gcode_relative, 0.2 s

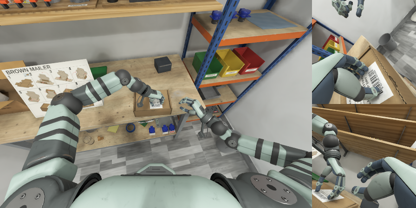R 440 -135 1061, 45 77 -45, 54 17 82, 17, tips 12 24 105, 20 54 105, 5 55 105, -8 34 55. L 501 -6 988, 1 -3 -100, -22 97 -3, 40, tips 14 -13 105, 18 -65 105, 4 -66 105, -10 -66 102. Base. Head 0 56. Camera 123 -1 1544, 56 0 -83, 0 -100 0

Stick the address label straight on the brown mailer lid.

T2 G91 G1 X13.0 Y1.0 Z0.5 A0.0 B0.0 C0.0 S39.0
T2 M100 (thumb) -0.7 -1.0 0.5
